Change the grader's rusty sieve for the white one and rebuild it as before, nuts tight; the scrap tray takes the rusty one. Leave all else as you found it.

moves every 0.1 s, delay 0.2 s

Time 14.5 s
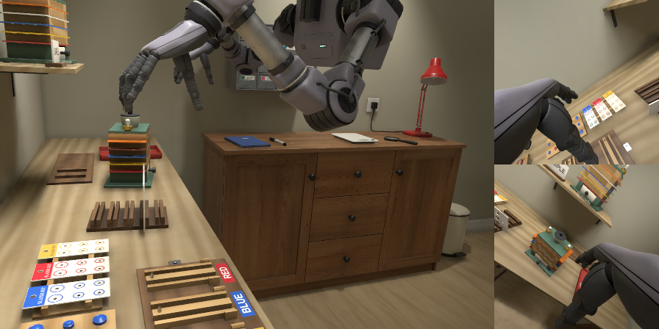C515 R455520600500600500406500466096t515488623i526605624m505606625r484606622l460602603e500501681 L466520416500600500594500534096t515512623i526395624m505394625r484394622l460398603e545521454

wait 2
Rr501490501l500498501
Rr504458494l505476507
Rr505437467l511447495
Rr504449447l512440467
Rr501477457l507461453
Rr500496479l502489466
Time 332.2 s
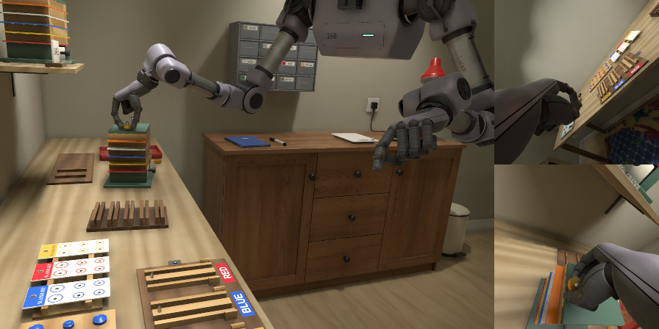C515 R412552541500600499407500537022t515528624i522564625m505566624r488542556l472540551e501527572 L572545411490585449582536544000t532422594i526390621m505460564r489462559l473464554e657532496

R500499500501522500500i500501500r500499500
Rt500500499i500501500m500501499
R501501501t500499500i500502500m500501500
Rm500502500
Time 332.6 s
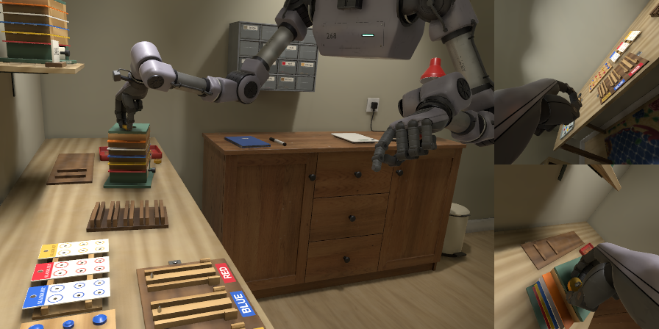C515 R412551541499600500436500577025t515526624i522565625m505567625r488542557l472539552e497521563 L572545412490585449582536544000t532422594i526390621m505460564r489462559l473464554e657532496

R500501500501487499500t500499500m500501500
R500501500500466499500
R501501500500450499500i500501500r500499504l500499503
R502500500500446500500
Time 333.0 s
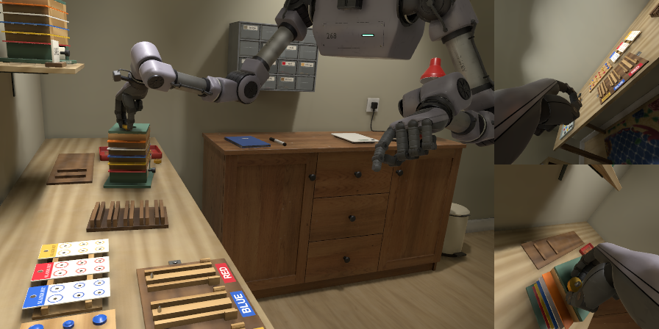C515 R412552541500600500425500567028t514525624i522567625m505568625r488541556l472539552e499524568 L572545411490585449582536544000t532422594i526390621m505460564r489462559l473464554e657532496

R501499500499445500500i500501500r500499505l500499504
R501499500499444500500t500499500i500501500r500500505l500499504
R501499500499444500500
R501500500499445499500r500500503l500500502
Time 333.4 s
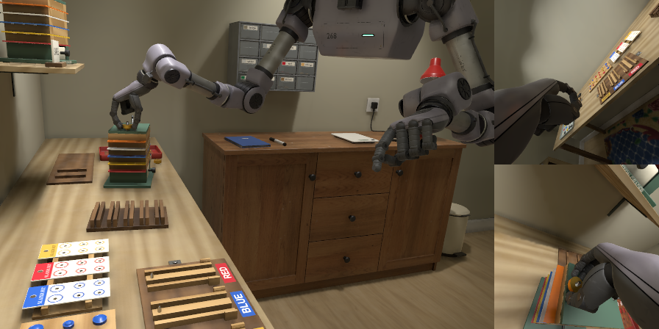C515 R413552541500600501402500482029t515525624i522568625m505568625r489540562l473538556e501531587 L572545412490586449582536544000t532422594i526390621m505460564r489462559l473464554e657532496

R501499501499444499500m500501501l500500501
R501499501499444499500r500500502l500500501
R500499501498445499500l500500501
R500499501498446499500r500500501
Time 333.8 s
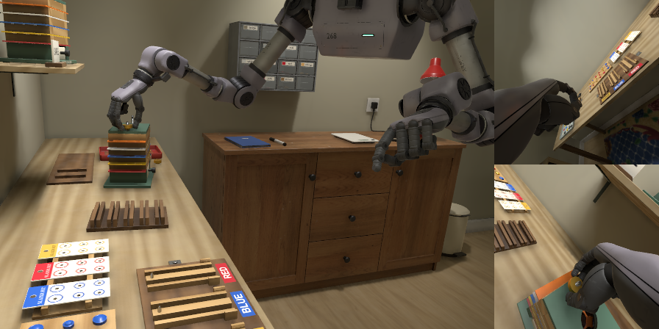C515 R413552541500600502439502421030t514524624i522569625m505569625r489540565l473537558e491524603 L572545412490586449582536544000t532422594i526390621m505460564r489462559l473464554e657532496

R500498502499445499500t501502501i500498501m500496500
R499498501499444499500t501504501i500496501m500494500
R500498500499458498500i500496500
R501498500500480499500i500498499m500498499
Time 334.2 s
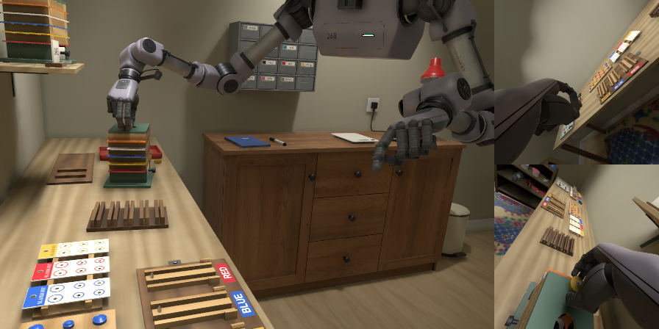C515 R413552542499600501516501401028t515525624i522568626m505568626r489540566l473538559e478512595 L572545412490585449582536544000t532422594i526390621m505460564r489462559l473464554e657532496

Rt500508498i500495499m500496498r500500499
R501500501500501500500t501515495i499493498m500493496r500500497l500500498
R500500500500513500500t501511497i500495499m500494498
R499500499500533500500t501512496i500495498m500493497r500500497l500500497
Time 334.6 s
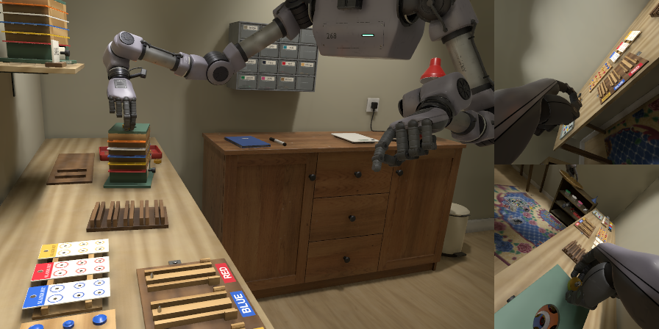C515 R413552542500600500543501409023t515528625i522564625m505566626r489540566l473538559e475508590 L572545412490585449582536544000t532422594i526390621m505460564r489462559l473464554e657532496

R500500499500548500500t501513496r500500497
R500500499500554500500t501515496i499494498m500492497l500500498
R499500498500555501500t501516495i499492498m500490497r500500497l500500498
R499500498500555501500t502518495i499491498l500500498
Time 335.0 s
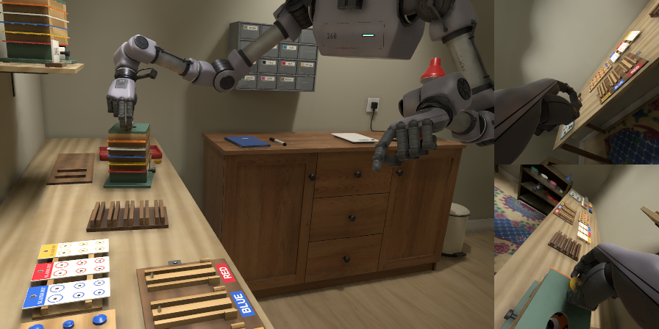C515 R413552542500600501491501400022t515529624i522564625m505566625r489540561l473538556e484519603 L572545412490586449582536544000t532422594i526390621m505460564r489462559l473464554e657532496

R499500499500555501500r500501497l500501498
R499500499500555501500m500490496r500501497l500501498
R498500499500555500500l500501498
R498500500501555500500
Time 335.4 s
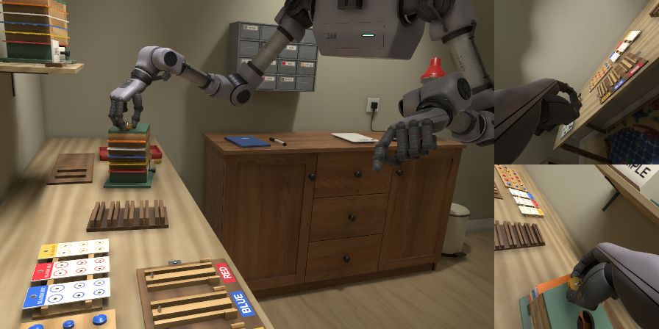C515 R413552541500600500415500448021t515529624i522564625m505566625r488541558l473538553e497529597 L572545412490585449582536544000t532422594i526390621m505460564r489462559l473464554e657532496

R499500500501555500500t501518494r500501499l500501499
R499500500501555500500
R499500500502555500500t500509498i500496499m500495499
R499500501502555500500t501500500i500500501m500499500r500499501l500499500
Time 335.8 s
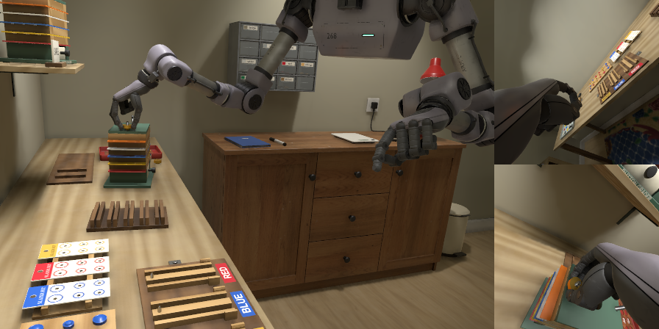C515 R413552541500600499402500518021t515529624i522563625m505566625r488542556l472539552e502529576 L572545411490585449582536544000t532422594i526390621m505460564r489462559l473464554e657532496

R499500501501542500500t500499500i500501500m500501500
R500500501501521500500
Rt500500499i500501499m500501499
R501500500t501500500i500502500
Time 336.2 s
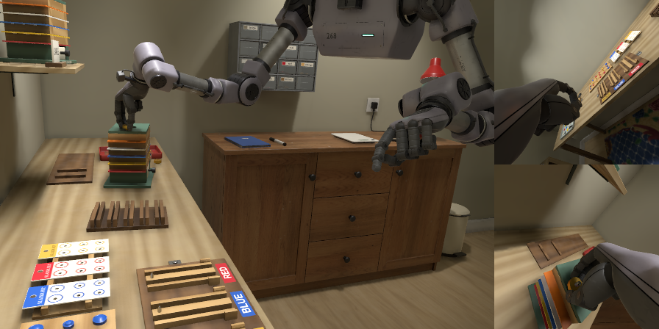C515 R412552541500600500436500577025t515526624i522565625m505567626r488541557l473538552e497521564 L572545412490585449582536544000t532422594i526390621m505460564r489462559l473464554e657532496

Rt501498500i500503500m500503500
R500500500500488500500i500503500
R500501500500466499500t500498500m500501500
R501501500500450499500t499499500r500499503l500500503
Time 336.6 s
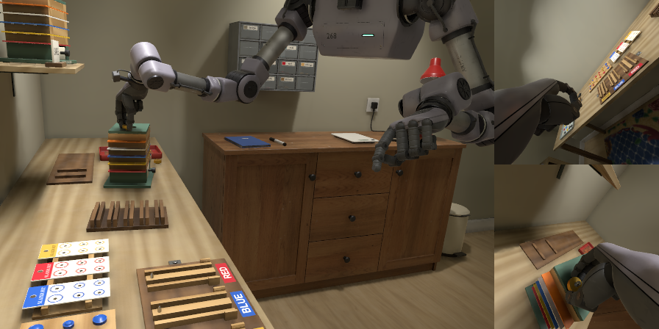C515 R412552541500600500434500575028t516525624i522567625m505569625r488541557l473538552e498522564 L572545412490585449582536544000t532422594i526390621m505460564r489462559l473464554e657532496

R502500500500444500500r500499506l500499505
R501499500499444500500
R501500500499444500500r500500505l500500505
R501499500499445500500r500500504l500500503
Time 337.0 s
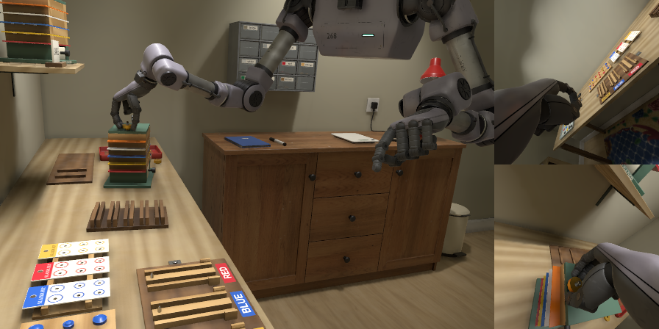C515 R413552541501600501401500513030t515524624i522569625m505570625r489540561l473538555e502530582 L572545412490586449582536544000t532422594i526390621m505460564r489462559l473464554e657532496

R501499500499445499500
R501499501499445499500l500500501
R500499501498445499500
R500499501498444499500
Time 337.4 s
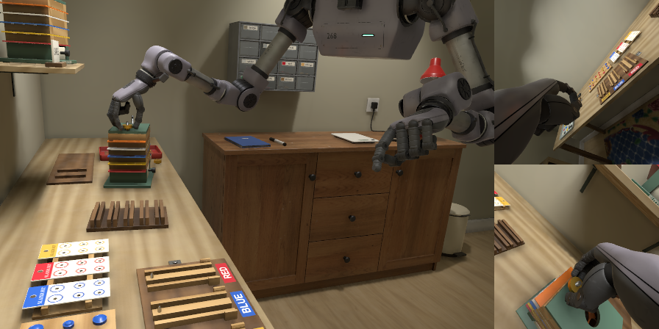C515 R413552541500600502423501436031t515524624i522569625m505570625r489540566l473538559e494527601 L572545412490586449582536544000t532422594i526390621m505460564r489462559l473464554e657532496

R500498502499445499500
R500498502499445499500t500503500i500497500m500497500
R499499501499444499500t500505500i500496500m500495500
R500498499499458499500i500496500
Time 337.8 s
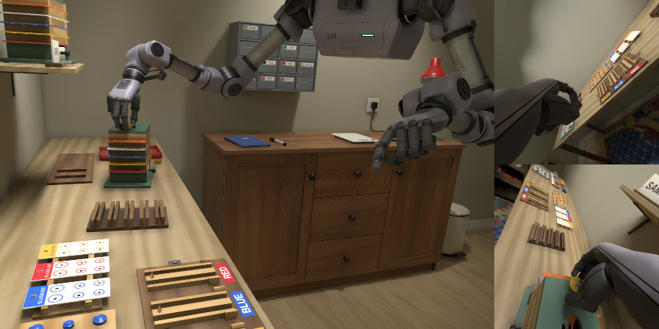C515 R413552542499600502506502400030t515524624i522568625m505569625r489540566l473538559e481515599 L572545412490585449582536544000t532422594i526390621m505460564r489462559l473464554e657532496

R501498499499480499500t500504500i500501500m500501500
R501499500500495499500t500505499i500499500m500499500
R500500500500501499500t500513496i500495498m500495498r500500498l500500498
R500500499500514500500t501519494i499490497m500490496r500500497
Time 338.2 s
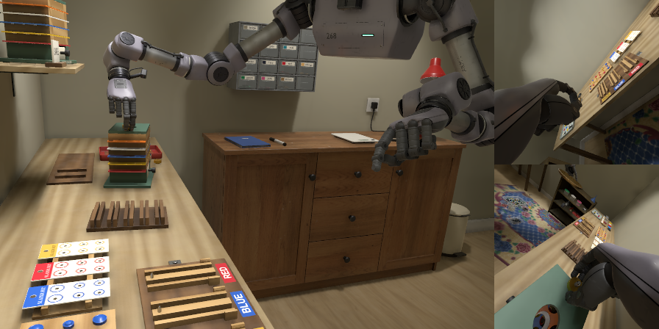C515 R413552542500600500543500410026t515526625i522566625m505567625r489540566l473538559e475508589 L572545412490585449582536544000t532422594i526390621m505460564r489462559l473464554e657532496

R500500499501534500500t501520494m500490496l500500497
R500500499501548500500r500500497
R500500498500553501500t503519494r500500497l500500498
R499500498499554501500l500500498
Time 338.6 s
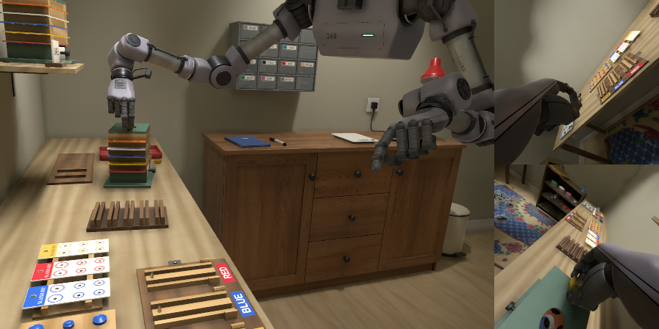C515 R413552542501600501510501401021t514529624i522564624m505566625r489540563l473538557e481516600 L572545412490586449582536544000t532422594i526390621m505460564r489462559l473464554e657532496

R499500498499556501500r500500497l500500498
R499500498500555501500
R498500499500554500500r500501497l500501498
R498500499500556500500
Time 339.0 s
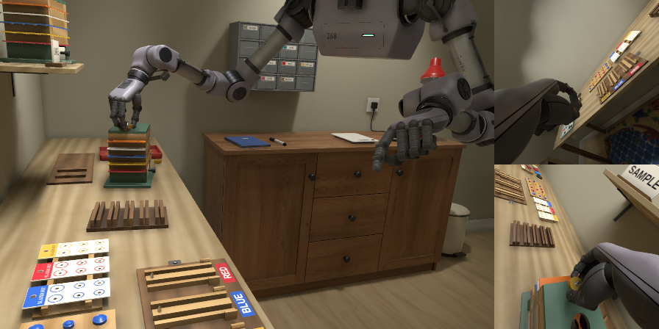C515 R413552541500600500435500424021t515529624i522564624m505566625r489540560l473538554e494527601 L572545412490585449582536544000t532422594i526390621m505460564r489462559l473464554e657532496

R498500500501555500500
R498500500502556500500r500501499l500501498
R498500500502555500500
R498500501502555500500t501509497i500496499m500495498l500500499
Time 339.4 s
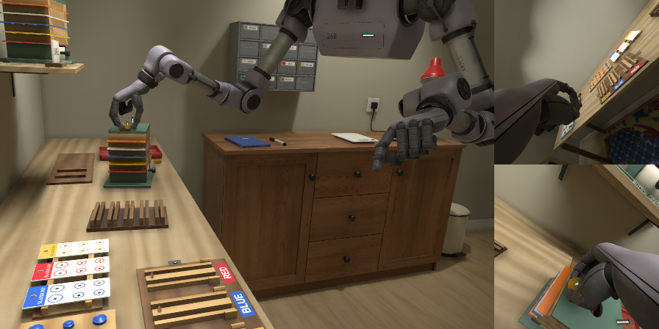C515 R413552541500600499400500497021t516529624i522564624m505566625r488541557l473539553e502530581 L572545411490585449582536544000t532422594i526390621m505460564r489462559l473464554e657532496

R498500501502555500500t500501500i500501500m500500501r500499501l500499501
R499499501501542500500t500499500m500501500
R500499501501521500500i500501500
Ri500501500m500501499
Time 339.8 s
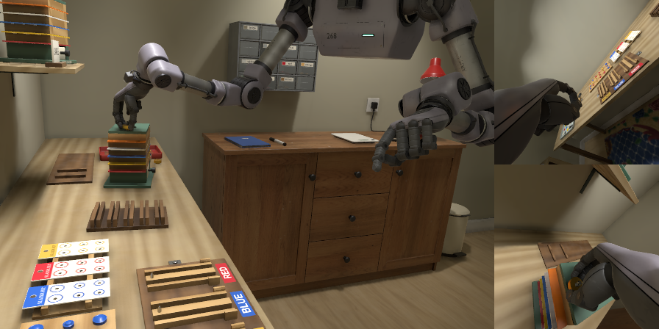C515 R412552541500600500428500570023t515528624i522565625m505566625r488541557l473539552e497521564 L572545411490585449582536544000t532422594i526390621m505460564r489462559l473464554e657532496

Rt500499500i500502500
Rm500502500
R500500500500487500500m500501500
R501501499500465500500
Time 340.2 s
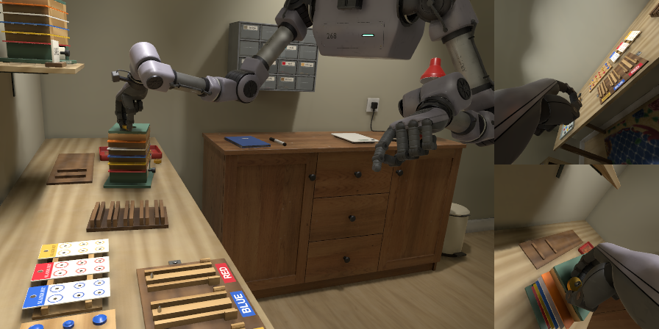C515 R412552541500600501436500577026t515526624i522567625m505568625r488541558l473538552e497520563 L572545412490585449582536544000t532422594i526390621m505460564r489462559l473464554e657532496

R502502500499450500500t500499500r500500501l500500502
R501500501499446500500
R501499500500444500500r500500501
R501499500500445500500r500500502l500500501
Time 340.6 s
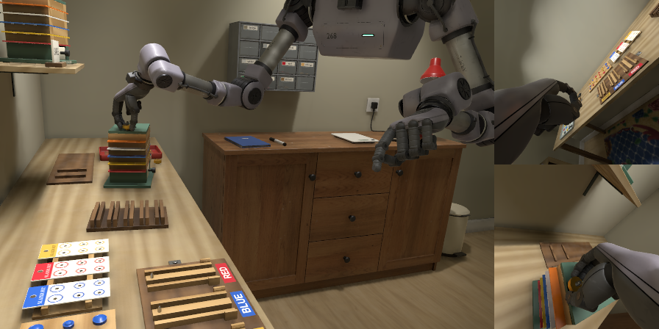C515 R413552541501600500406500533028t515526624i522567625m505568625r488541558l473538553e502529577 L572545412490586449582536544000t532422594i526390621m505460564r489462559l473464554e657532496

R501499500499444499500i500501500m500501500r500499504l500499503
R501499500499444499500r500499505l500499503
R501499500498443499500l500500503
R501499501498444499500i500501500r500500503l500500502
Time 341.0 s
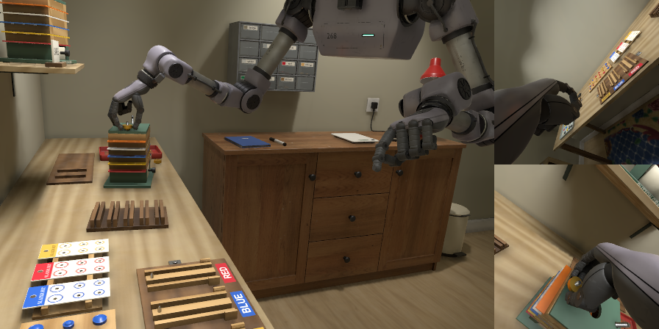C515 R413552541500600502412501453028t515525624i522568625m505569625r489540561l473538556e497529597 L572545412490586449582536544000t532422594i526390621m505460564r489462559l473464554e657532496

R500499502498446499500l500500502
R500499501499445499500t500499500r500500502
R500498501499444499500t500503500i500499500m500498500
R499498501499446499500t500504500i500497500m500496500
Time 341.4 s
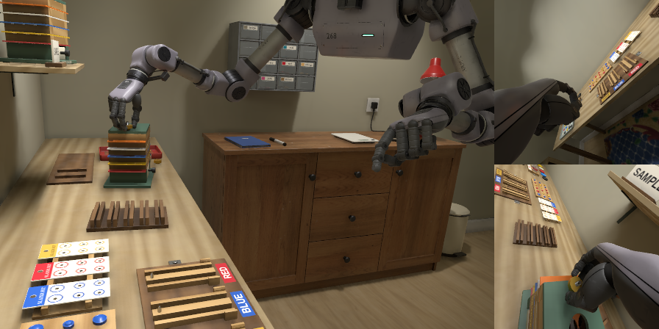C515 R413553542500600502475502403029t515525624i522569625m505569625r489540565l473538559e484518602 L572545412490585449582536544000t532422594i526390621m505460564r489462559l473464554e657532496

R500498500499457499500
R501498499499480499500t500501500m500501500
Rt500503499i500501500m500499500
R501500501500501499500t500511497i500498500m500496499r500501498l500500499
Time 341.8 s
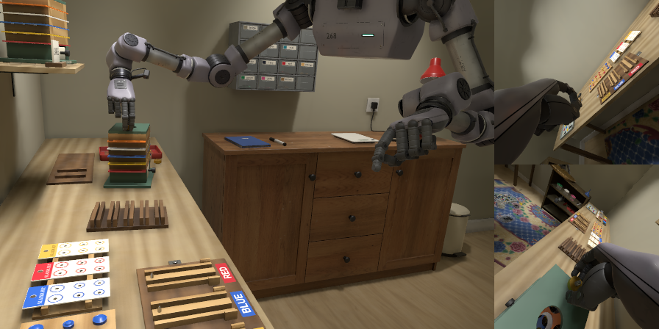C515 R413552542499600500542500409025t515527625i522567625m505567625r489540566l473538559e475508590 L571545411490585449582536544000t532422594i526390621m505460564r489462559l473464554e657532496

R500500500501513500500t501514496i500496499m500493498r500500497l500500497
R500500499501534500500t501508498i500498499m500496498
R500500498500548500500t501509498i500498499m500495498r500500497
R500500498500553501500t501511497i500497499m500494498r500500497l500500498
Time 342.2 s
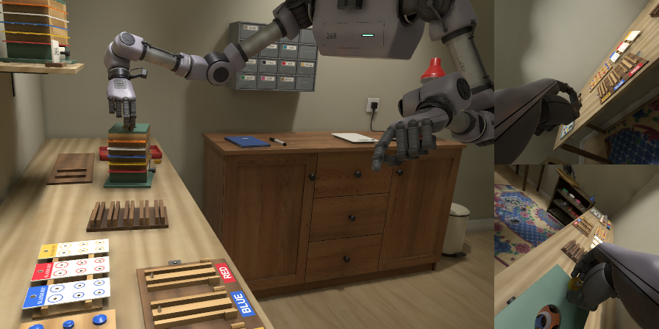C515 R413552542500600501529501404023t515529624i522566625m505567625r489540564l473538557e478513596 L572545412490585449582536544000t532422594i526390621m505460564r489462559l473464554e657532496

R500500498500555501500t502513497i500495499m500493498l500500498
R500500498499555501500t502515496i500494499m500492497r500500497l500500498
R499500498499555501500t502517495m500491497l500501498
R498500498500555501500t502518495i499493499m500490497r500501497l500501498
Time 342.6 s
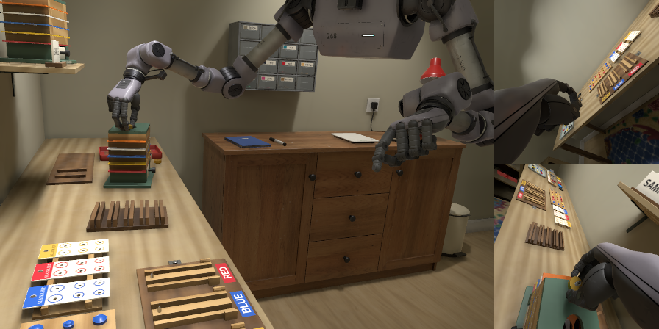C515 R413552541501600501451501413023t515529624i522566624m505567625r489540561l473538555e491525604 L572545412490586449582536544000t532422594i526390621m505460564r489462559l473464554e657532496

R498500498501556500500l500501498
R498500499501556500500r500501498l500501498
R498501499501556500500t502519494r500501499
R498501500502555500500
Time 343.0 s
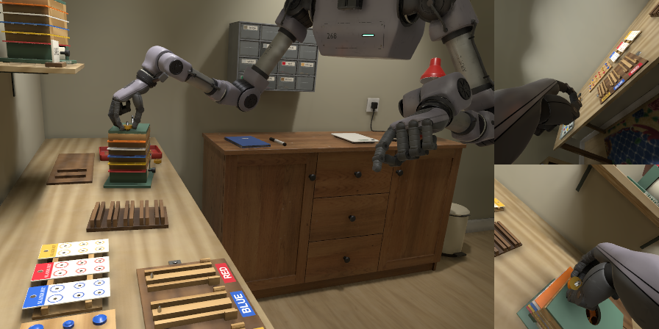C515 R413552541501600499401501487022t516529624i522565625m505566625r488541557l473539552e501531587 L572545412490585449582536544000t532422594i526390621m505460564r489462559l473464554e657532496

R499500500502555500500t501510497i500497499m500495498
R499500500502556500500t499500500i500501500m500501500r500499501l500500501
R499500501502542500500t500499500
R500500500502522500500i500501500m500501500
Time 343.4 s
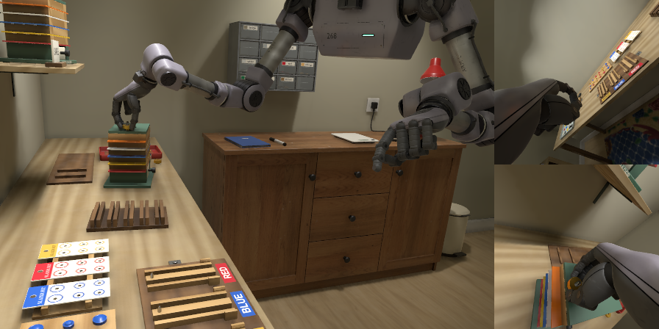C515 R412552541500600499417500555022t516528624i522565625m505567625r488542557l472539551e499524567 L572545411490585449582536544000t532422594i526390621m505460564r489462559l473464554e657532496

Rt501500500i500501500
Rt501500500i500502500m500501500
R500500500t501499500i500502500m500502500
R500500500500487499500
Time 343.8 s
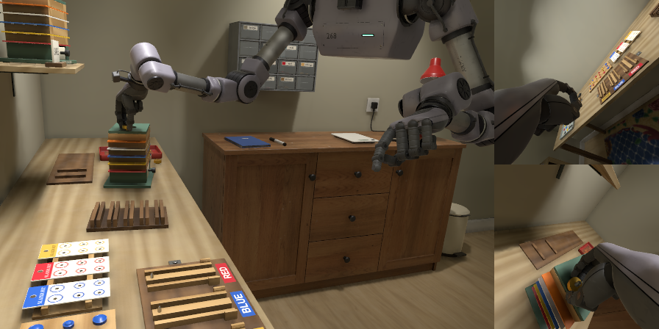C515 R412552541500600501436499577027t515526625i522567625m505568625r488541557l472539552e497521563 L572545412490585449582536544000t532422594i526390621m505460564r489462559l473464554e657532496

R500501500499466499500m500501500
R501501500499450499500t500499500r500500503l500499502
R502500500500446500500t499499500r500499505l500499504
R501499500500445500500i500501500r500499506l500499505
